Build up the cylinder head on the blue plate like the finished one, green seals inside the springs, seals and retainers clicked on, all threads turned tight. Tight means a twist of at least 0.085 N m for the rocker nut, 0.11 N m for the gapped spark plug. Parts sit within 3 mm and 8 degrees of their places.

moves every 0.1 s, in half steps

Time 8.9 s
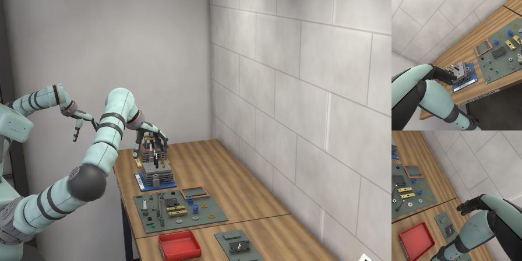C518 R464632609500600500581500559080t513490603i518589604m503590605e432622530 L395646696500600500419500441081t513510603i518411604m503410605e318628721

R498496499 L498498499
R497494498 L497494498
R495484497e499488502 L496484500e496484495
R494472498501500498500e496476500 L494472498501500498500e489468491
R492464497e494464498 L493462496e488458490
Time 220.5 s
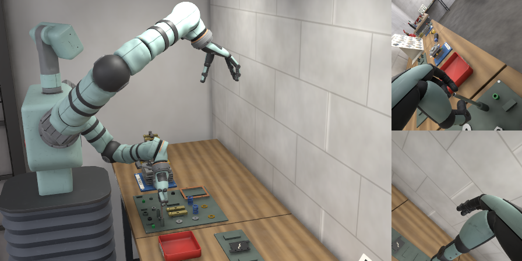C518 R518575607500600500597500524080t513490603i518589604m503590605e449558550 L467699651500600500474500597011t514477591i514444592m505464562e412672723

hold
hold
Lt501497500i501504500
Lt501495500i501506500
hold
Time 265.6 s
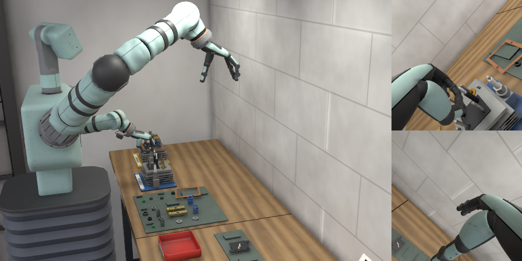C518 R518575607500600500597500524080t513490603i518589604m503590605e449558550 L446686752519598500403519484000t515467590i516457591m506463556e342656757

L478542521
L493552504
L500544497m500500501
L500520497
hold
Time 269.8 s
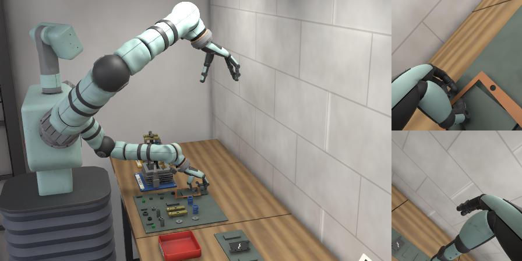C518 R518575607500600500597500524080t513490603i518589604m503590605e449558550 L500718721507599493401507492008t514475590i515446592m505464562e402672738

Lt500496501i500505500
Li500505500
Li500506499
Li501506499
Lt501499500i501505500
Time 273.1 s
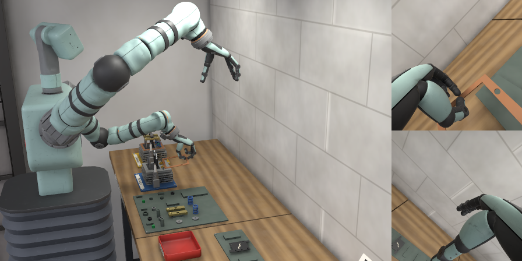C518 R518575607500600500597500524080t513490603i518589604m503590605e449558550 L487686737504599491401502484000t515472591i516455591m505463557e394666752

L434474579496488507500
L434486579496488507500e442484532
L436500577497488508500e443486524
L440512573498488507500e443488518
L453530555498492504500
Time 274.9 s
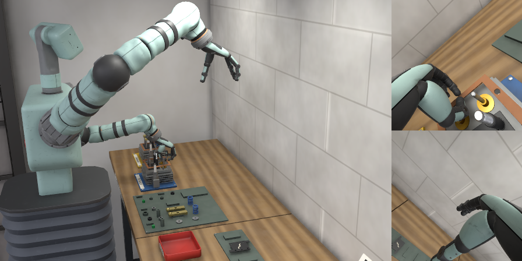C518 R518575607500600500597500524080t513490603i518589604m503590605e449558550 L466700763497599486405493470000t515472591i516455591m505463557e372665757

hold
hold
hold
L499498499500502500500
L499498499500504500500
L499498499500504500500
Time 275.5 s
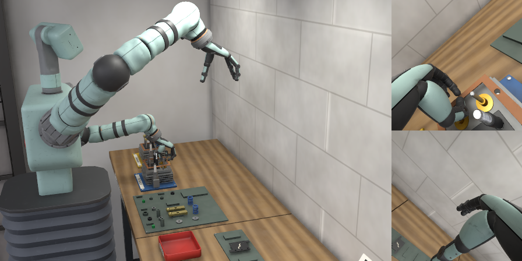C518 R518575607500600500597500524080t513490603i518589604m503590605e449558550 L466700763497599486404493472000t515472591i516455591m505463557e372665757

L499500499501504499500
hold
hold
Lt500496498i500502500
hold
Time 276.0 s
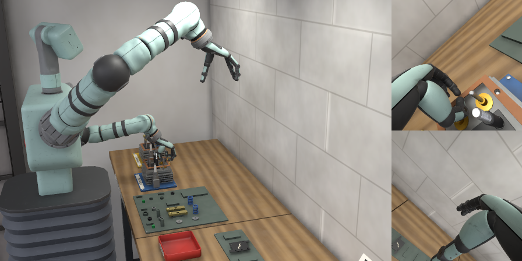C518 R518575607500600500597500524080t513490603i518589604m503590605e449558550 L466700763497599487404494473000t515471591i516455592m505463557e372665757

hold
hold
L497498500501500501500
L497496500504500502500
L499496499504500502500
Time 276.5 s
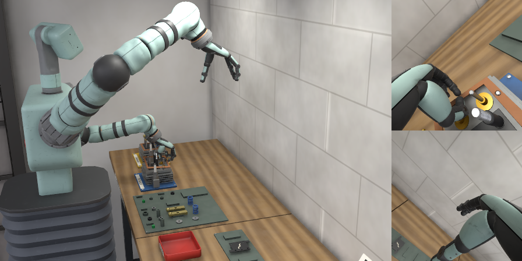C518 R518575607500600500597500524080t513490603i518589604m503590605e449558550 L466700763497599489404494473000t515471590i516455593m505463557e372665757

hold
L499498499503500500500
L500496500504500502500i501503498
hold
L497500500
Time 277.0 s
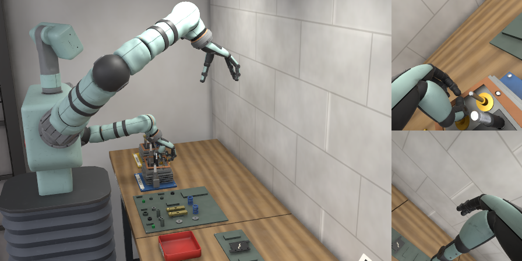C518 R518575607500600500597500524080t513490603i518589604m503590605e449558550 L466700763495599491404493473000t515471590i516455592m505463557e373665757

L497504500
L499504499
L497502497
L497502497500502500500
L499502499
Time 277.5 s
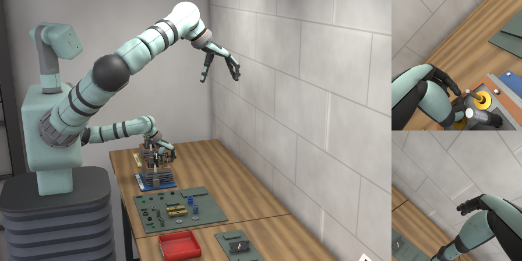C518 R518575607500600500597500524080t513490603i518589604m503590605e449558550 L466702763495599491404493474000t515471590i516455592m505463557e372665757

hold
L499500499
hold
hold
hold
L499496499
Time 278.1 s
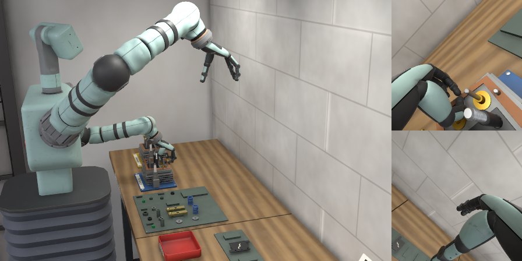C518 R518575607500600500597500524080t513490603i518589604m503590605e449558550 L466703763495599491404493474000t515471590i516455592m505463557e372665757

hold
hold
hold
L497496500500498500500
hold
hold
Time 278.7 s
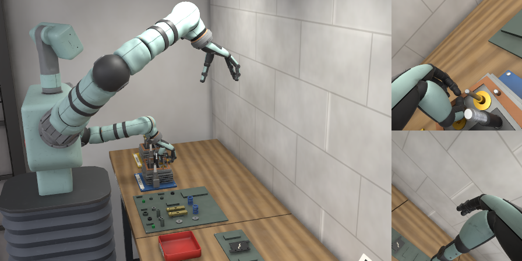C518 R518575607500600500597500524080t513490603i518589604m503590605e449558550 L466702763495599491404493473000t515471590i516455592m505463557e372665757

L499496499
L499496499500498500500
hold
hold
L496496498
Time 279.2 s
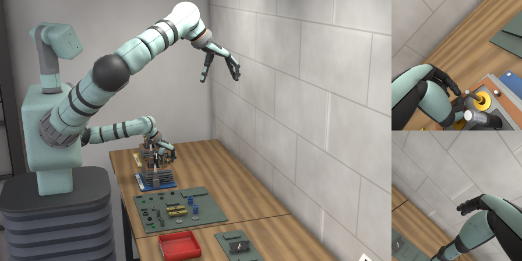C518 R518575607500600500597500524080t513490603i518589604m503590605e449558550 L466702762495599491404493472000t515471590i516455592m505463557e373665757

L496496498500498500500
hold
hold
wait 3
L499498499499500499500
Lt499497499i500504497
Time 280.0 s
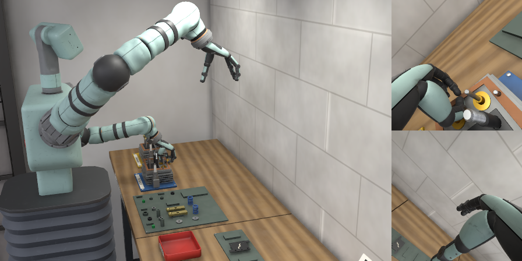C518 R518575607500600500597500524080t513490603i518589604m503590605e449558550 L466702762496599490404493471000t515471590i516455592m505463557e372665757

hold
L497496500500500497500
hold
L497498500499500499500
hold
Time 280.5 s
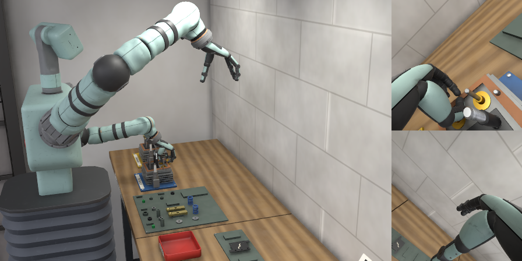C518 R518575607500600500597500524080t513490603i518589604m503590605e449558550 L466702762497599489404494471000t514472591i516455592m505463557e371666756

L499496499499500499500
hold
L497498497500500497500
L496498498499500496500
hold
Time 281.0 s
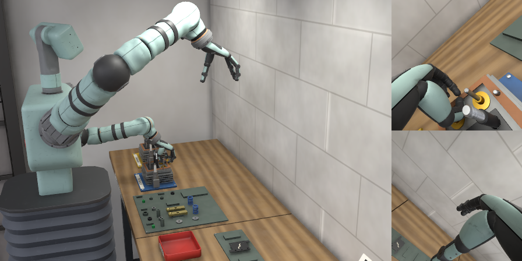C518 R518575607500600500597500524080t513490603i518589604m503590605e449558550 L466702762499599488404496471000t514471591i516455592m505463557e371666756

hold
L499496499499500499500
hold
hold
L497498500
L499498499499500499500
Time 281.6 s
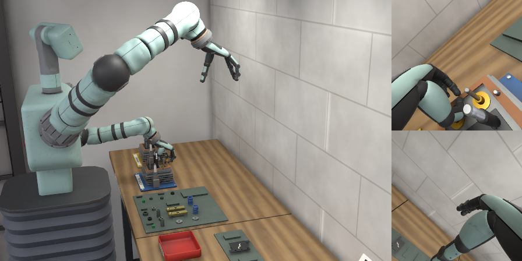C518 R518575607500600500597500524080t513490603i518589604m503590605e449558550 L466702762500599487404496471000t514471591i516455592m505463557e370666756

hold
hold
L497498500
hold
L497498500499500499500
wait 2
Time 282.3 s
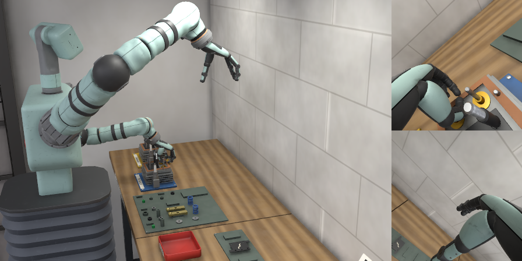C518 R518575607500600500597500524080t513490603i518589604m503590605e449558550 L466702762501599486404497471000t514471591i516455592m505463557e370666756

L497496497501498499500
hold
hold
Lt502497498i501503498
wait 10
L499496499500502500500
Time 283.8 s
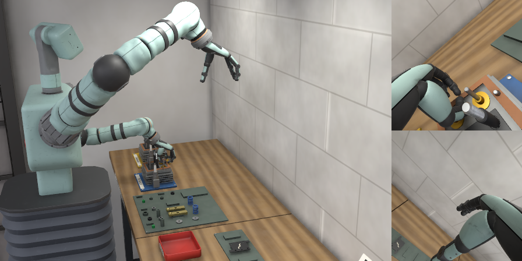C518 R518575607500600500597500524080t513490603i518589604m503590605e449558550 L466702762502599487405498470000t515471590i516455592m505463557e370666755

hold
hold
L499498499
hold
hold
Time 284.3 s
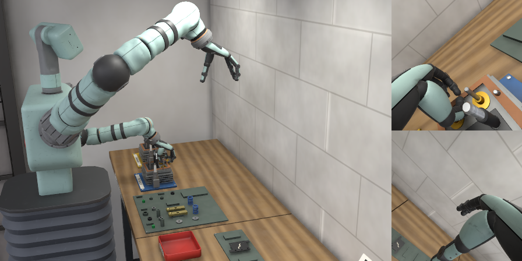C518 R518575607500600500597500524080t513490603i518589604m503590605e449558550 L466702762501599487404497471000t515471590i516455592m505463557e370666756

L499496499
hold
hold
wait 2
L499498499501500499500
hold
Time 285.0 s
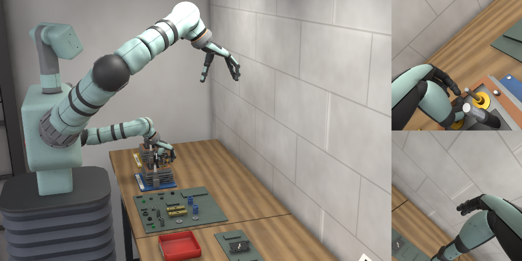C518 R518575607500600500597500524080t513490603i518589604m503590605e449558550 L466702762502599487404498471000t515471590i516455592m505463557e370666756

hold
L497498500499500499500
hold
hold
L499498499501500499500
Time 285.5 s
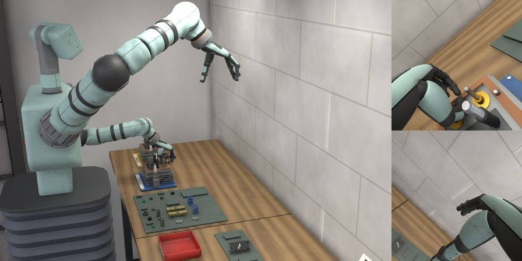C518 R518575607500600500597500524080t513490603i518589604m503590605e449558550 L466703762503599487404499471000t515471590i516455592m505463557e369666755

hold
hold
L499500499503500503500
L499504499504500504500
hold
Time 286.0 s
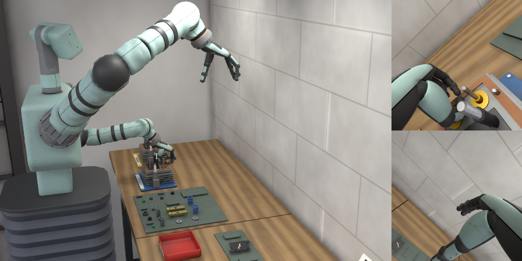C518 R518575607500600500597500524080t513490603i518589604m503590605e449558550 L466704762501599489404498471000t515471590i516455592m505463557e370667755

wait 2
Lt500499499i500502499
Lt501500500i500501500
Lt500501500i500499500
Lt500502500i500498500
Lt500503500i500497500
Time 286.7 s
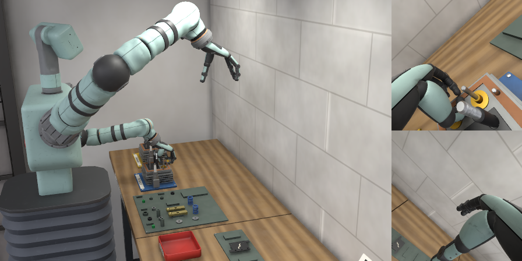C518 R518575607500600500597500524080t513490603i518589604m503590605e449558550 L466704762501599489404498471002t515473590i516454592m505463557e370667755

Lt499505500i499492500m500500503
Lt500503500m500501504
Li499494500m500501504
Lm500500503
hold
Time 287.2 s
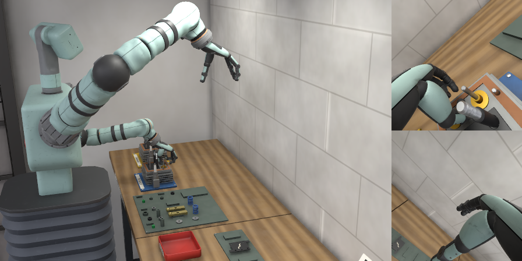C518 R518575607500600500597500524080t513490603i518589604m503590605e449558550 L466704762501599489404498471009t515476590i515446592m505463561e370667755

L499486499e503504497
L499466499
L497454497
L499450499
L497460500
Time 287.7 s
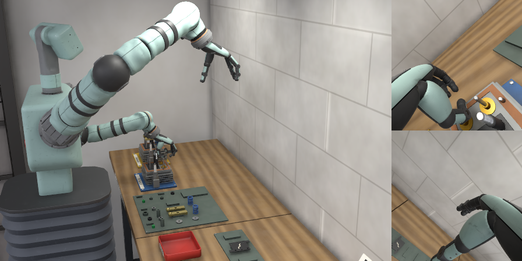C518 R518575607500600500597500524080t513490603i518589604m503590605e449558550 L466694762501599489404498471009t515476590i515445592m505463562e371665757

L497480500
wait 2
Lt499500501
Lt500502504i499497505m500500504
Lt500511511i500486512m499497519
Lt499524514i501473513m499478537
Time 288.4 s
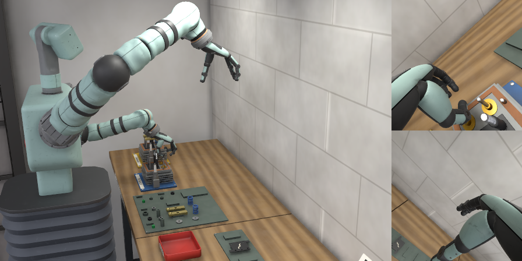C518 R518575607500600500597500524080t513490603i518589604m503590605e449558550 L466693762501599489404498471014t515479595i514441598m505464568e371664758

Lt500529510i505471507m499456538
Lt499524503i505483501m501452524
Lt498513498i504492498m502468506
Lm501484500
Lt499502499
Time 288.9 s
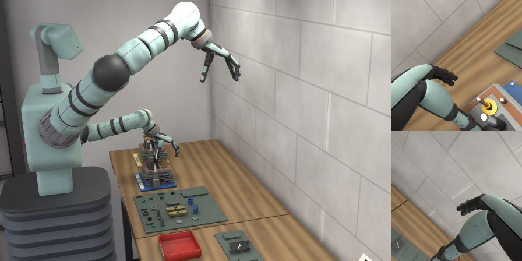C518 R518575607500600500597500524080t513490603i518589604m503590605e449558550 L466693762501599489404498471081t513510603i519412604m505414605e371664758

Lt500501500
hold
L499490499
L499472499
L497456494500502500500t500491501i500509501m500504499
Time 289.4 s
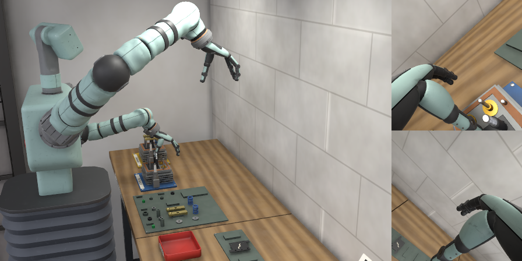C518 R518575607500600500597500524080t513490603i518589604m503590605e449558550 L466691762501599489404498471081t513511603i520411604m505411606e371663759

L491448481501508499500t500488501i500514501m500510499
L485454464503518497500t500487501i500515501m500511500
L479476446503528497500t500488500i500513500m500513500
L475498433503532497500t500488500i500513500m500513500e483506491
L474510429503536497500t500487500i500512500m500512500e483514485
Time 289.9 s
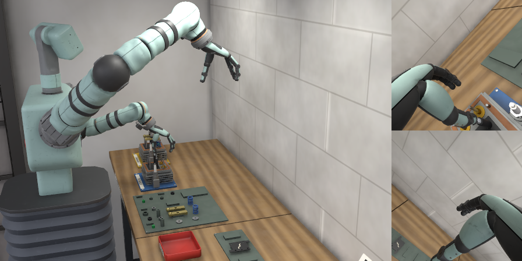C518 R518575607500600500597500524080t513490603i518589604m503590605e449558550 L462683751501600492400500490051t513493605i520432605m505427605e368661761

L474518429503536497500t500487500i500512500m500512500e482514484
L474526429504536499500t500489500i500505500m500512500e484514483
L472530427503538500500t500497500i500504500m500505500e485514481
L474532429501536499500t500497500m500505500
L474534429503536497500i500501500m500501500
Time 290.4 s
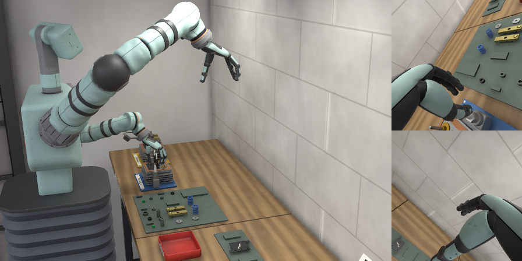C518 R518575607500600500597500524080t513490603i518589604m503590605e449558550 L455691731501600495403502525027t513481605i520442605m505440605e363665756

L474536429504536499500t500490498i500504499m500505499
L474540429503536500500t500499500i501500500m500501500
L474542429503536500500t501491498i500505499m500505499
L472542430503536500500t500503501i500499501m500500501e499520476
L475542433503534500500e501520475
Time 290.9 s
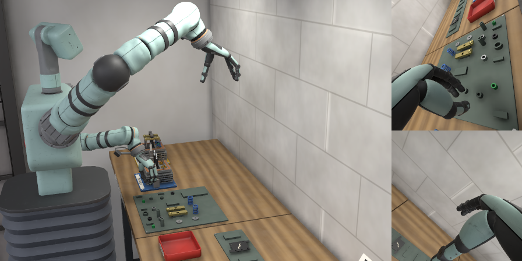C518 R518575607500600500597500524080t513490603i518589604m503590605e449558550 L448703712500600499418501557016t513474604i520446605m505445605e362670750

L478538441503530500500e505516479
L483530458501522501500i500499500m500499500
L489522474500512500500
L495508489500506500500
hold
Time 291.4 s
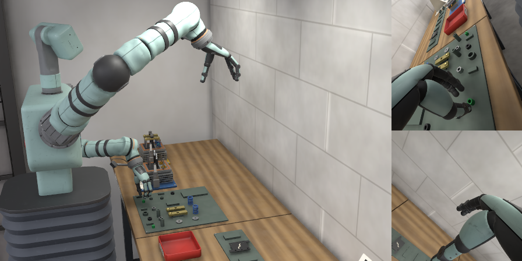C518 R518575607500600500597500524080t513490603i518589604m503590605e449558550 L444711701500600501429499571022t513478605i520443605m505443605e362672746

hold
hold
L499508501
L499520501499500499500
L497524500
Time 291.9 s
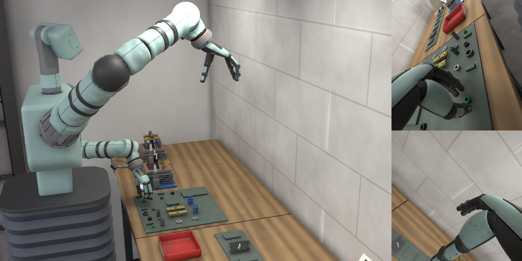C518 R518575607500600500597500524080t513490603i518589604m503590605e449558550 L445714702500600500429500571022t513478605i520443605m505443605e362673746

L497522500
L497512500
hold
hold
Lt500494500i500505500m500505500
hold
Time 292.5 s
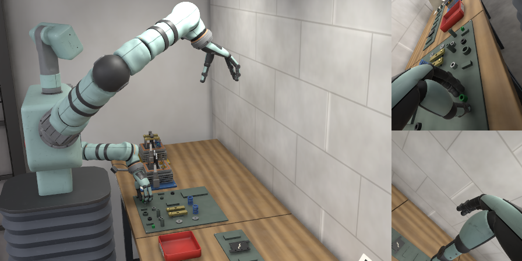C518 R518575607500600500597500524080t513490603i518589604m503590605e449558550 L444716702500600500429500571018t513476605i520446606m505446605e361673745

Lt500493500i500506500m500505500
Lt500494500i500506500m500505500
Lt500494500i500506500m500505500
Lt500494500i500506500m500505500
Lt500498499i500503499m500506499
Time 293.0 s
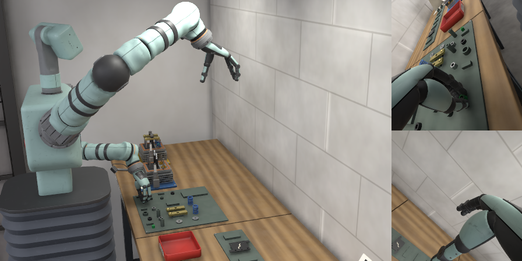C518 R518575607500600500597500524080t513490603i518589604m503590605e449558550 L444716702500600500429500571005t513470606i520453606m505453606e361673745

Li500501499m500506500
Lt500492498i499504499m500501499
Lt501487496i499506498m500501498
hold
Lt501491497i499505498m500503498
